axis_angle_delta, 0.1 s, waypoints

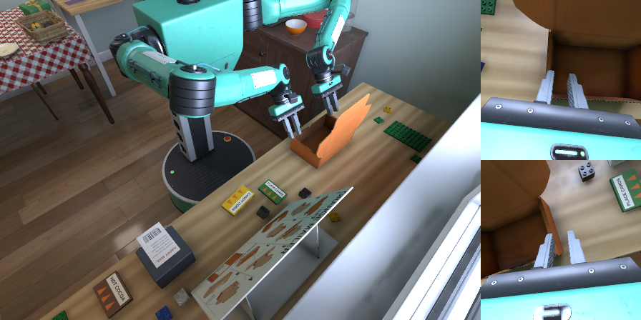R 517 83 129, 55 1 -84, -14 -98 -10, 22. L 521 300 115, 55 -1 -84, -6 -100 -4, 22. Base. Camera 922 -489 804, -50 40 -77, 64 77 -2

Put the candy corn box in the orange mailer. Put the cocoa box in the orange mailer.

right position: -1.3 -5.7 2.2; rotation: 0.49 0.27 -0.83 14.1
left position: -1.2 -4.2 1.2; rotation: 0.31 0.41 -0.86 7.2
base: 0.0 0.0 0.0
